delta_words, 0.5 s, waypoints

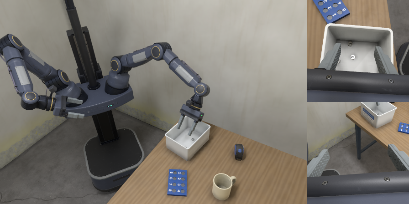R -414 731 878, 84 50 24, 30 -5 -95, 110. L 84 898 858, -44 77 -47, -72 0 69, 62. Camera 1036, -5 63 77, 100 8 0

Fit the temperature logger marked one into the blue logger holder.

R right 0 tipaway 0 L left 29 down 118 near 35 tipaway 0
